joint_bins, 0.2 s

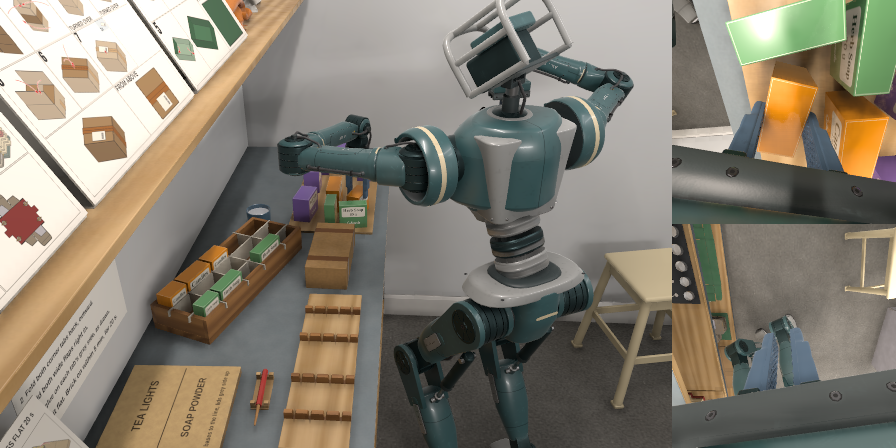R joints 99 65 -75 119 -76 109 73, 369 -274 250, 1 -1 -100, -27 -96 1, 15. L joints 86 45 -93 105 -94 85 12, 449 184 79, 0 0 -100, 75 66 0, 39. Torso joints 336. Base. Camera -1084 934 943, 80 -35 -49, -42 -91 -3

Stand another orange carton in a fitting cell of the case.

128 128 128 128 128 128 128 34 134 129 133 129 135 136 128 69 128 128 128 128
